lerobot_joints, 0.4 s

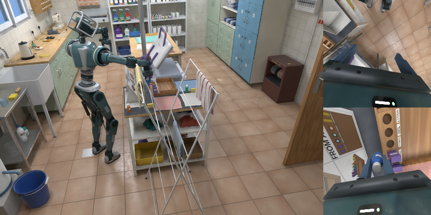R joints 82 84 -103 105 -93 63 153, 388 -430 138, 9 9 -99, 74 -67 1, 29. L joints 108 32 -83 117 -69 98 -93, 343 83 384, 0 0 -100, 0 100 0, 110. Torso joints 486. Base. Camera -1151 -1913 1134, 65 55 -52, 63 -78 -4
{"right_j1.pos": 81.9, "right_j2.pos": 84.0, "right_j3.pos": -102.9, "right_j4.pos": 104.8, "right_j5.pos": -93.4, "right_j6.pos": 63.3, "right_j7.pos": 152.8, "right_grip.pos": 26, "left_j1.pos": 107.6, "left_j2.pos": 32.3, "left_j3.pos": -82.9, "left_j4.pos": 117.1, "left_j5.pos": -69.1, "left_j6.pos": 97.6, "left_j7.pos": -92.8, "left_grip.pos": 100, "t1.pos": 485.9, "forward.pos": 0.0, "left.pos": 0.0, "turn_left.pos": 0.0}

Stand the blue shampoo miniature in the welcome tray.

{"right_j1.pos": 83.2, "right_j2.pos": 75.0, "right_j3.pos": -106.4, "right_j4.pos": 90.1, "right_j5.pos": -87.9, "right_j6.pos": 60.6, "right_j7.pos": 145.7, "right_grip.pos": 24, "left_j1.pos": 107.5, "left_j2.pos": 32.3, "left_j3.pos": -82.9, "left_j4.pos": 117.2, "left_j5.pos": -69.1, "left_j6.pos": 97.5, "left_j7.pos": -92.8, "left_grip.pos": 100, "t1.pos": 486.3, "forward.pos": -0.1, "left.pos": 0.0, "turn_left.pos": 0.0}
